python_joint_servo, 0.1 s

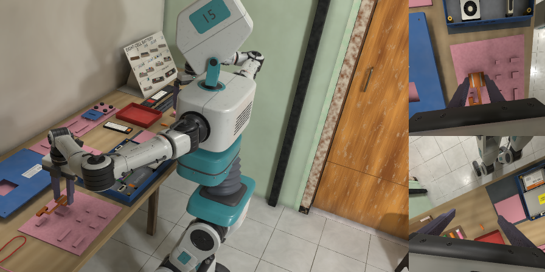R joints 96 88 -86 133 -83 97 -102, 304 -355 175, 0 0 -100, 55 83 0, 128. L joints 83 70 -93 103 -95 81 -54, 432 381 63, 0 0 -100, -100 -5 0, 45. Torso joints 365. Base. Camera -409 1313 1094, 29 -81 -51, -91 -40 12
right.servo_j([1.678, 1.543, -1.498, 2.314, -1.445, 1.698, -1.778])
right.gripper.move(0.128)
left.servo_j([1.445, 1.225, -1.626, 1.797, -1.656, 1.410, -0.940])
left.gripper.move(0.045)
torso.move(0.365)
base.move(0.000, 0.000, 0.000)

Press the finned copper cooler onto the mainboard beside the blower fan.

right.servo_j([1.678, 1.543, -1.498, 2.313, -1.445, 1.698, -1.779])
left.servo_j([1.460, 1.138, -1.601, 1.851, -1.655, 1.456, -0.818])
left.gripper.move(0.034)
